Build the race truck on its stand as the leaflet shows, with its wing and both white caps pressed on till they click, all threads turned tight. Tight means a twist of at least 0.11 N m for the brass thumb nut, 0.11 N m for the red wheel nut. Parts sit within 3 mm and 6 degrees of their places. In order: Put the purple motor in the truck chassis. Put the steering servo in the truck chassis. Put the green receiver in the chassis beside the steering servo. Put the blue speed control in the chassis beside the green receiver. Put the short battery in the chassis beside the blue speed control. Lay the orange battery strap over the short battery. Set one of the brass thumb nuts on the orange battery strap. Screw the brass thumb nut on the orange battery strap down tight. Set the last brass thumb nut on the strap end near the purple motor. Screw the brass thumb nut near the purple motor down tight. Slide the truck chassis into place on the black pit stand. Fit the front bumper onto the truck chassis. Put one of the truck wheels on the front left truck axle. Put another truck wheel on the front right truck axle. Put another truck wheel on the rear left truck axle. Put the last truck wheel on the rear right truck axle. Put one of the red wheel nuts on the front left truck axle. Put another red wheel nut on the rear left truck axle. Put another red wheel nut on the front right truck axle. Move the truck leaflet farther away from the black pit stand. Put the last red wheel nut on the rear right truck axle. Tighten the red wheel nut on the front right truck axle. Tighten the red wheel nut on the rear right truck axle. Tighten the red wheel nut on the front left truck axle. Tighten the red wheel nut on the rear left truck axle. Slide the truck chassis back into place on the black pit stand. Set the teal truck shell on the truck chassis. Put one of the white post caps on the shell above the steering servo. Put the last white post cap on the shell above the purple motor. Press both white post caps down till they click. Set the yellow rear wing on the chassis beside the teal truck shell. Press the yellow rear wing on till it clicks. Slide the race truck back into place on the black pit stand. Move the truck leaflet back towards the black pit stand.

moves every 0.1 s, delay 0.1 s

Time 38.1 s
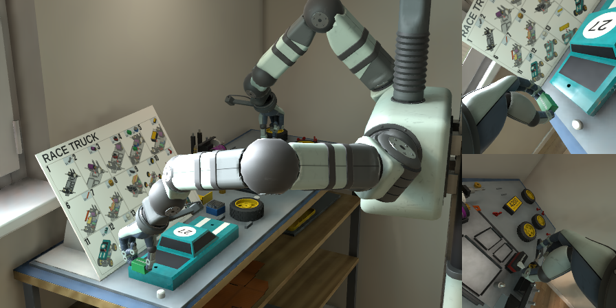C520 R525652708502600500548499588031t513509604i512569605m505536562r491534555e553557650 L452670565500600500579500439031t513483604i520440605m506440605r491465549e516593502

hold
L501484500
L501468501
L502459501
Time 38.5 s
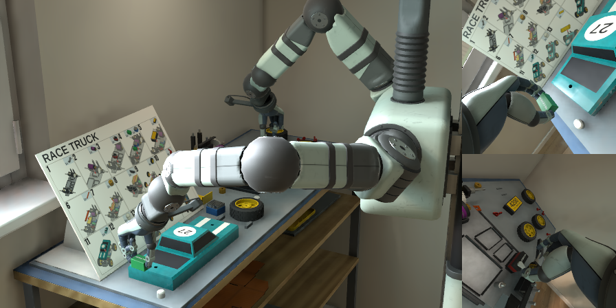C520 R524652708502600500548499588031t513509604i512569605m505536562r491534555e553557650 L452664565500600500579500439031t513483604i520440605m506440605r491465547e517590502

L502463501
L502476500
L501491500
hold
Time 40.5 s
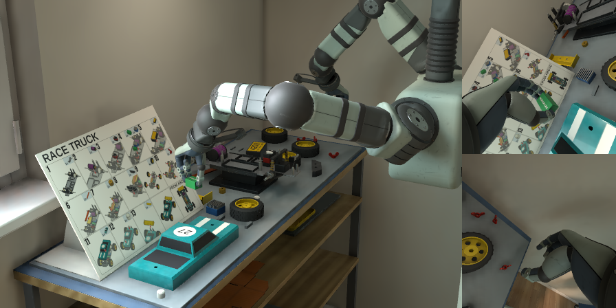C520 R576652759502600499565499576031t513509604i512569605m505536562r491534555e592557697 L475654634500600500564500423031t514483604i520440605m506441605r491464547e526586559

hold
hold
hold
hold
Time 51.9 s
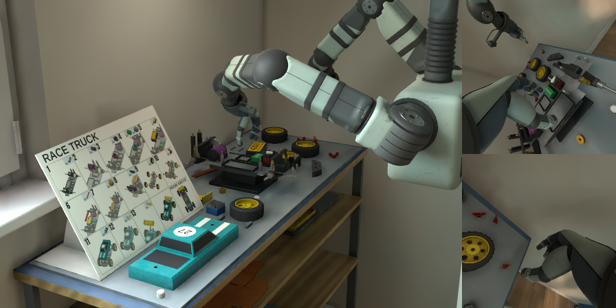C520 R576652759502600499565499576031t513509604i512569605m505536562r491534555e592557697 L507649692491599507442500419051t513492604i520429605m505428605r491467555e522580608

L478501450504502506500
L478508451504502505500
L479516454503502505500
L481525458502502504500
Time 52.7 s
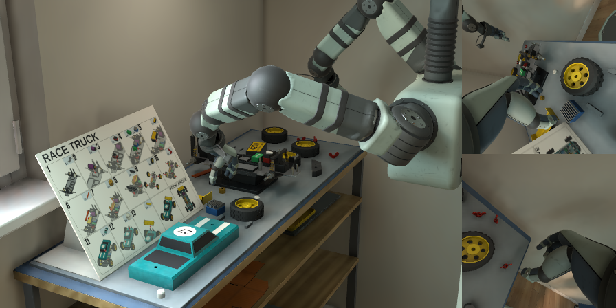C520 R576652759502600499565499576031t513509604i512569605m505536562r491534555e592557697 L491666659480597515438499421051t513492604i520429605m505428605r491467555e519585582

L498510493e497508498
Le499502501
hold
hold
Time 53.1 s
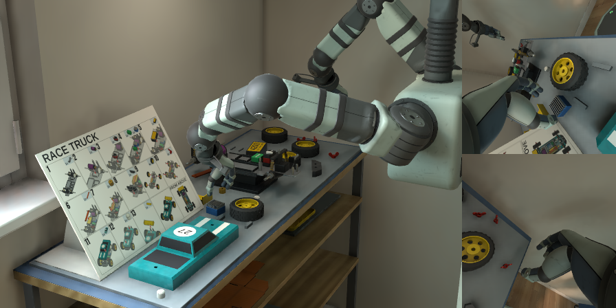C520 R576652759502600499565499576031t513509604i512569605m505536562r491534555e592557697 L490669658480597515438499421051t513492604i520429605m505428605r491467555e518587581

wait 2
L501499501
hold
L502499501
hold
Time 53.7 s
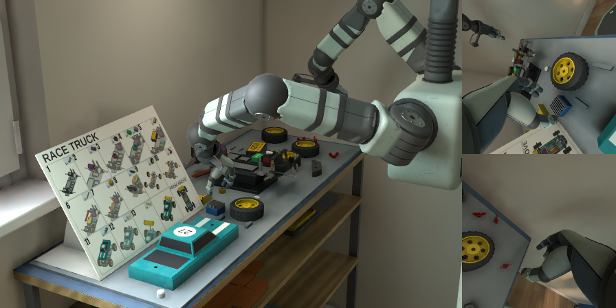C520 R576652759502600499565499576031t513509604i512569605m505536562r491534555e592557697 L490668658480597515438499421051t513492604i520429605m505428605r491467555e518587582

hold
L498499503496500494500t500499500i500502500m500502500
L495498506492501489500
L494498509490501486500
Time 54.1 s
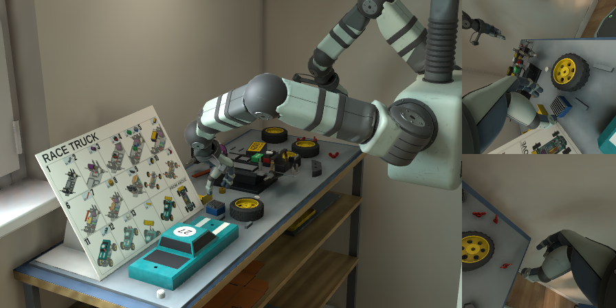C520 R576652759502600499565499576031t513509604i512569605m505536562r491534555e592557697 L489668659487599510438500422049t513492604i520430605m505430605r491467555e517588587

L495498508490501487500
L498498505493500492500
hold
R502499499
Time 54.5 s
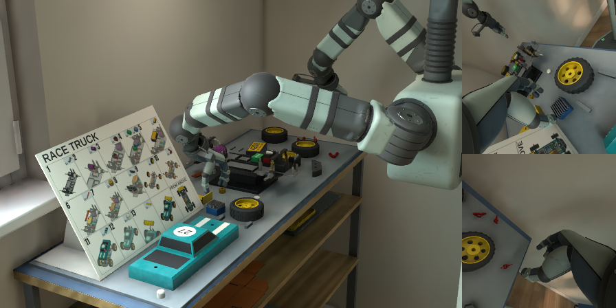C520 R576652759502600499565499576031t513509604i512569605m505536562r491534555e592557697 L488668661500600500437500422049t513491604i520430605m505430605r491467555e517590597

hold
hold
hold
L501500500
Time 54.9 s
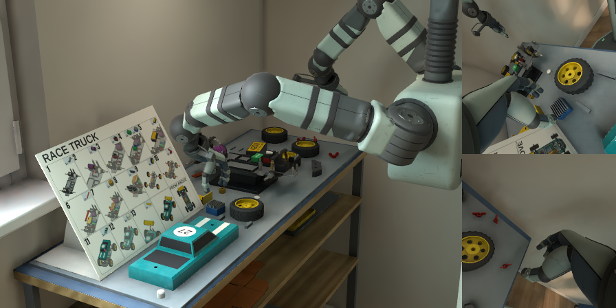C520 R576652759502600499565499576031t513509604i512569605m505536562r491534555e592557697 L488668661500600500437500422049t513491604i520430605m505430605r491467555e517590597

L501500500
hold
hold
L502512499
L502523499500501500500
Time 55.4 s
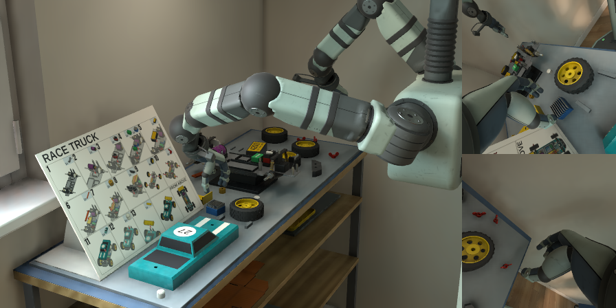C520 R576652759502600499565499576031t513509604i512569605m505536562r491534555e592557697 L488668661500600500437500422049t513491604i520430605m505430605r491467555e517590597

L501526499
L500521500
L501518500500500500500
L502515499
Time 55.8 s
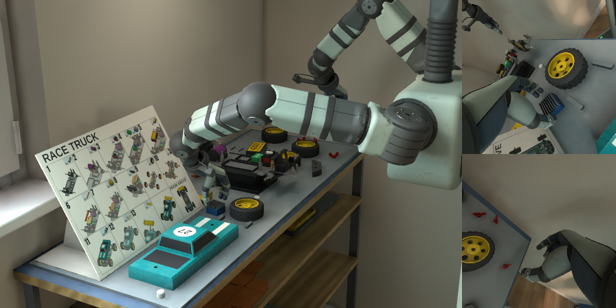C520 R576652759502600499565499576031t513509604i512569605m505536562r491534555e592557697 L488679661500600500437500423049t513491604i520430605m505430605r491467555e515596599

L502509499
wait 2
L501499500
hold
Lt500498500i500502500m500502500
Lt500495500i500505500m500505500
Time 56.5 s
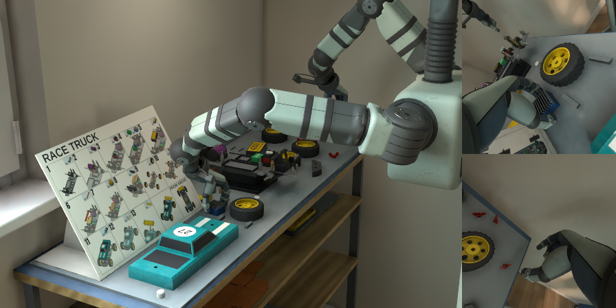C520 R576652759502600499565499576031t513509604i512569605m505536562r491534555e592557697 L488682661500600500437500423048t513491604i520431605m505430605r491467555e515598599

Lt500495500i500505500m500505500
Lt500495500i500505500m500505500
Lt500496500i500505500m500505500
Lt500496500i500505500m500505500
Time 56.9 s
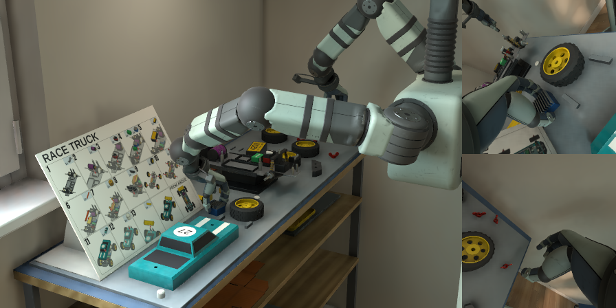C520 R576652759502600499565499576031t513509604i512569605m505536562r491534555e592557697 L488682661500600500437500423037t513486604i520437605m505436605r491467555e515598599

Lt499497500i500505500m500505500
Lt499496500i500505500m500505500
Lt500497500i500501500m500502499
Lt501488498i499504499m500505498r500499499
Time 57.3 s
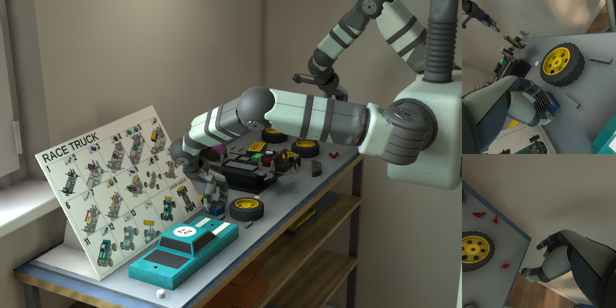C520 R576652759502600499565499576031t513509604i512569605m505536562r491534555e592557697 L488682661500600500437500423031t512485604i520441606m505441606r491467555e515598599

Lt502480495i499508498m500508497r500500497
Lt502478494i499510497m500509496
Lt502478494i499511497m500511496r500500498
L502496500r500500498
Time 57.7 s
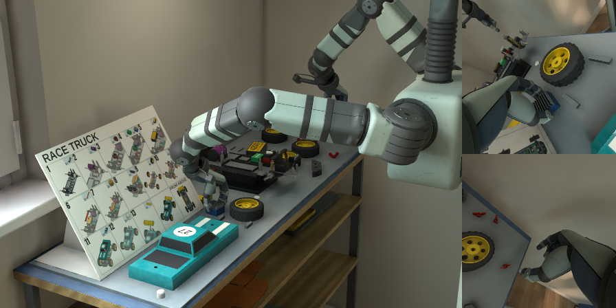C520 R576652759502600499565499576031t513509604i512569605m505536562r491534555e592557697 L488682661500600500437500423029t513482604i520441605m505441605r491467552e515598599

L502492500r500500498
L501484500r500500498
L501476499
L501473499r500499498
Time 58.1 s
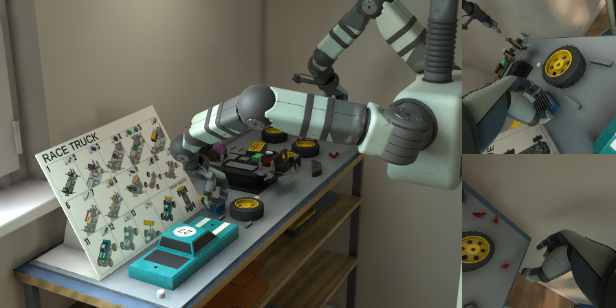C520 R576652759502600499565499576031t513509604i512569605m505536562r491534555e592557697 L488678661500600500437500423029t513482604i520441605m506441605r491466550e515594598

L501474500
L501483500
Lt503478494r500499499
hold
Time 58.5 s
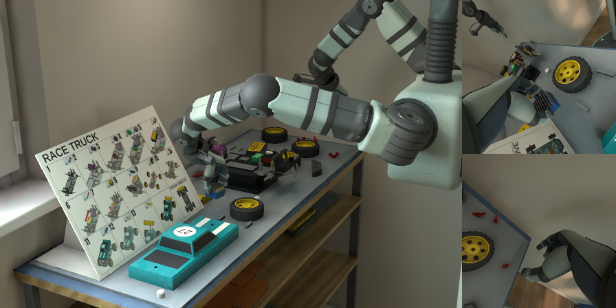C520 R576652759502600499565499576031t513509604i512569605m505536562r491534555e592557697 L488669661500600500437500423029t513482604i520441605m506441605r491465548e516590597

L501499500
hold
hold
hold
L502498500
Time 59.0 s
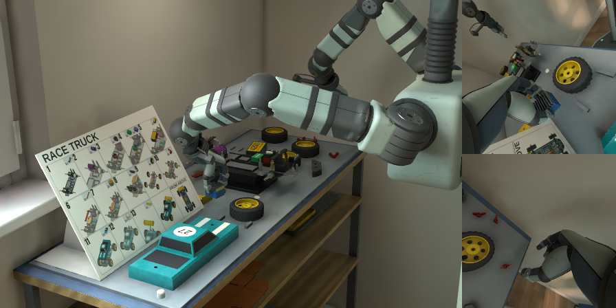C520 R576652759502600499565499576031t513509604i512569605m505536562r491534555e592557697 L488669661500600500437500423029t514482604i520441605m506441605r491465548e516590597

hold
hold
hold
L504495507500495500500
L507491515500490500500
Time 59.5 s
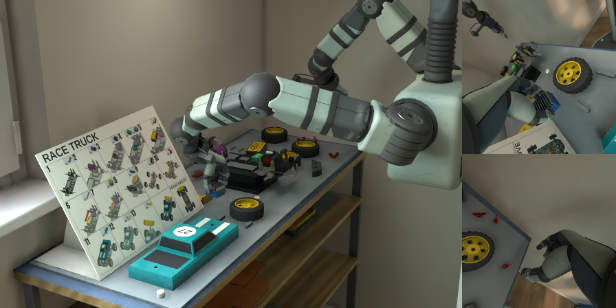C520 R576652759502600499565499576031t513509604i512569605m505536562r491534555e592557697 L488669661500600500437500422029t514482604i520441605m506441605r491465548e517590597

L509487522500486500500
L510485526500483500500
L510485527500481500500
L510487525500481500500
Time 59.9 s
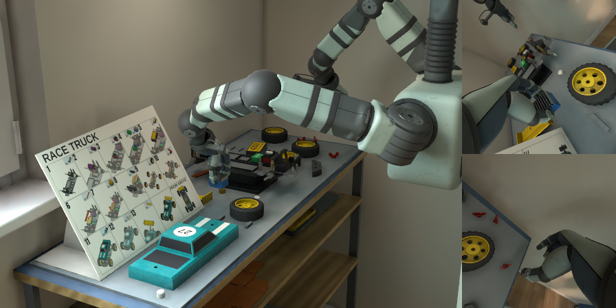C520 R576652759502600499565499576031t513509604i512569605m505536562r491534555e592557697 L492664670500600500455500411029t514482604i520441605m506441605r491465548e517587596

L509490522500482500500e500501502
L509492521500482500500
L508494519500481500500
L507495518500481501500
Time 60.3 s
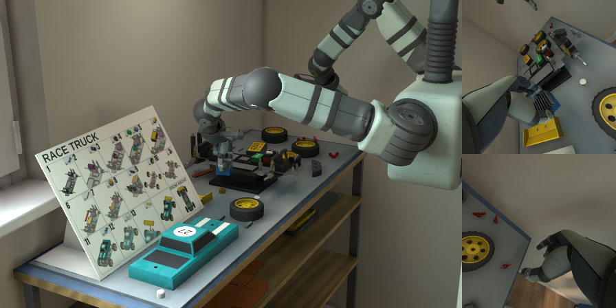C520 R576652759502600499565499576031t513509604i512569605m505536562r491534555e592557697 L495660680501600499481499402029t514482604i520441605m506441605r491465548e518587597

L507496517501481501500
L507496517501481500500
L507496515500481500500
L507496515500481500500
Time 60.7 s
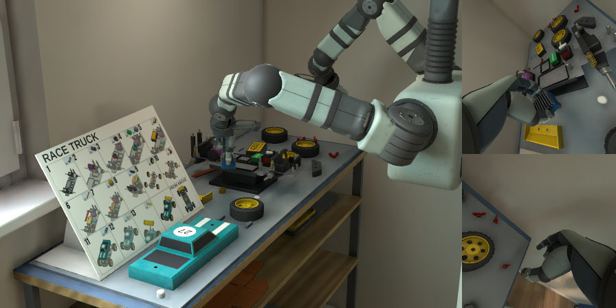C520 R576652759502600499565499576031t513509604i512569605m505536562r491534555e592557697 L497659687500600500509500400029t514482604i520441605m506441605r491465548e518585600

L507497516500482500500
L506497515500482500500
L506497515500481501500
L506497514500481501500
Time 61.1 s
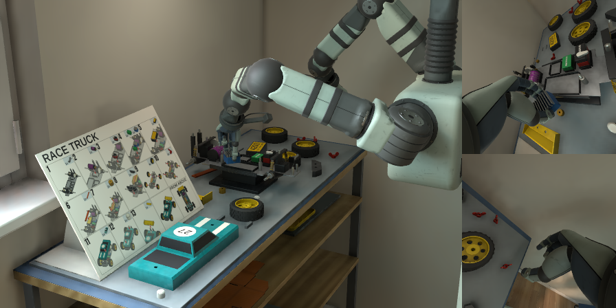C520 R576652759502600499565499576031t513509604i512569605m505536562r491534555e592557697 L499658693500600500535500406029t514482604i520441605m506441605r491465548e520583607

L506498514500481500500
L506498514500481500500e507501525
L507498516500481500500e509502528
L507497518500481500500e512502532
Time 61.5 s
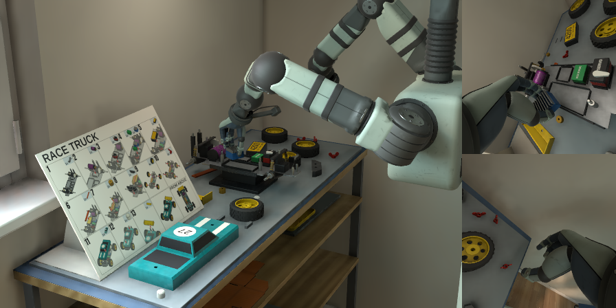C520 R576652759502600499565499576031t513509604i512569605m505536562r491534555e592557697 L501657700500600500559500419029t514482604i520441605m506441605r491465548e524583617

L508496521500481500500
L509496525500481500500
L511497531500481501500
L513499535500483501500
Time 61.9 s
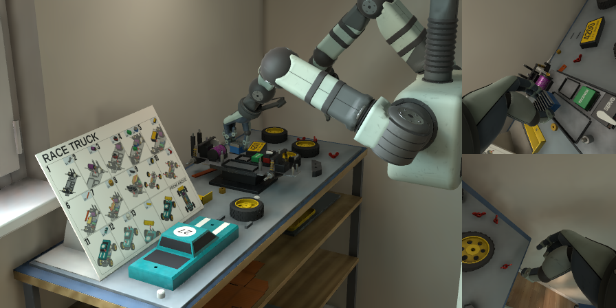C520 R576652759502600499565499576031t513509604i512569605m505536562r491534555e592557697 L504656708500600499577500436029t514482604i520441605m506441605r491465548e529583629

L511509526500488500500
L506519513500494500500t501478494m499510498r500499499
L501521502
L500516498
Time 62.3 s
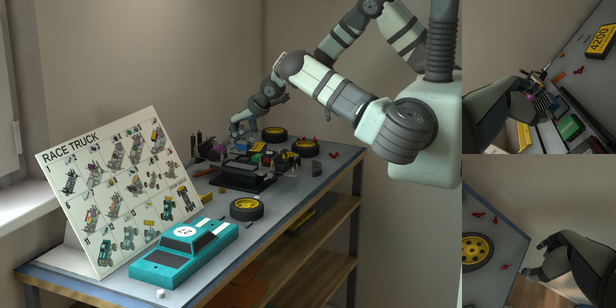C520 R577652760502600499565500576031t513509604i512569605m505536562r491534555e592557697 L508660719500600499587500451029t514482604i520441605m505441605r491464547e539589644

L500508497
hold
L501499499
hold
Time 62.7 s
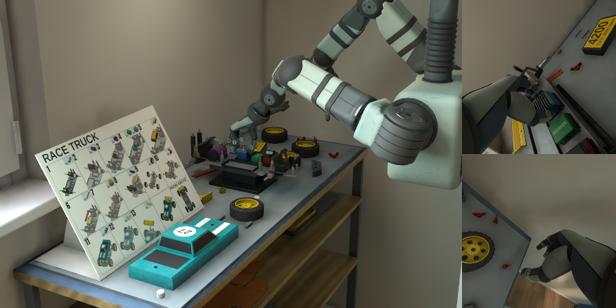C520 R576652759502600499565499576031t513509604i512569605m505536562r491534555e592557697 L508665719500600499587500451029t513482604i520441605m505441606r491464547e539591645

hold
hold
L500501499499500501500
L500505499
L501508499
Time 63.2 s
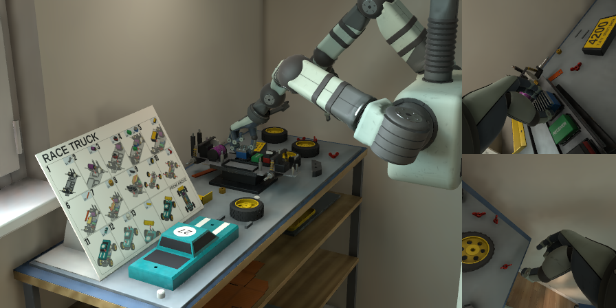C520 R576652759502600499565499576031t513509604i512569605m505536562r491534555e592557697 L507665719499600499587500451029t513482604i520441605m505441606r491464547e539591645

hold
hold
hold
hold
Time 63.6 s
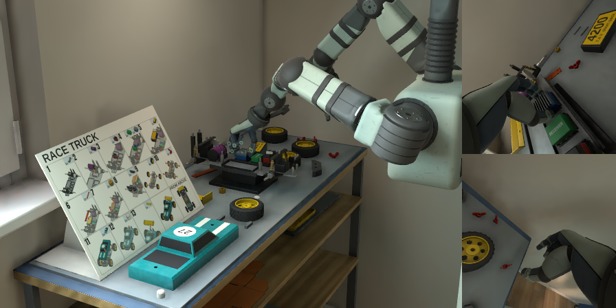C520 R576652759502600499565499576031t513509604i512569605m505536562r491534555e592557697 L507667719499600498587500451029t513482604i520441605m505441606r491464547e539593646

hold
L500500498
L500500497
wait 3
Lt501489498i500505499m500505498
Lt500499500i500500501m500501500
Lt500501500i500499500m500499500
hold
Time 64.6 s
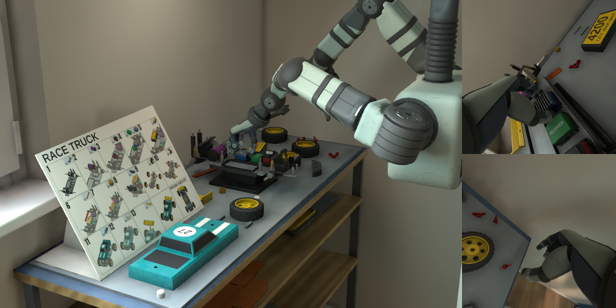C520 R576652759502600499565500576031t513509604i512569605m505536562r491534555e592557697 L507667719499600498587500451032t513485605i520440605m505440606r491464547e539593645

Lt500501500i500499500m500499500
Li500499500m500499500
Lt500504500i500495500m500495500
Lm500494500r500501504
Lt500502500m500496499
Lr500501504
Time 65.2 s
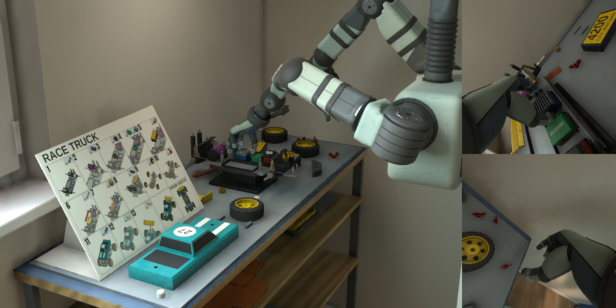C520 R576652759502600499565499576031t513509604i512569605m505536562r491534555e592557697 L507667719499600498587500451040t513487605i520435605m505434606r491465550e539593645

Lr500501504
L502499498t499500500r500501504
L502498498r500501503
L501495498r500501502
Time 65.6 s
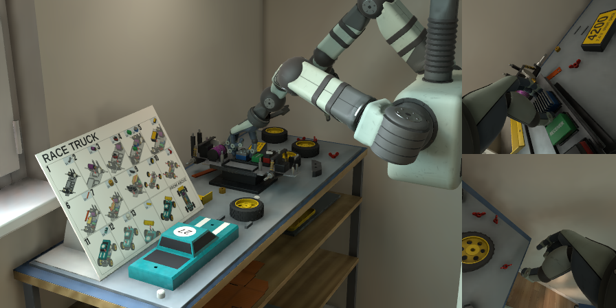C520 R576652759502600499565499576031t513509604i512569605m505536562r491534555e592557697 L507667718499600498587500451040t513486604i520434605m505434605r491466554e539592645

L501489499
L501480499t500501500
L501474499
L500472498
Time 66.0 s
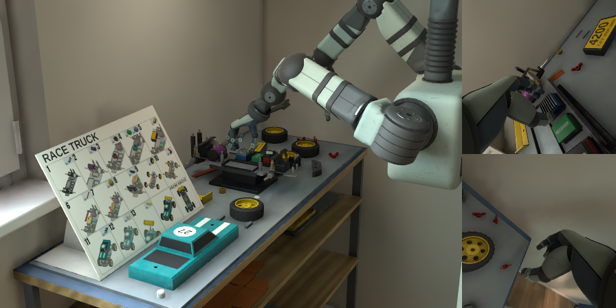C520 R576652759502600499565499576031t513509604i512569605m505536562r491534555e592557697 L507660719499600498587500451040t512487604i520434605m505434605r491467555e540588645

L500479498
L500488499
L501497499
hold
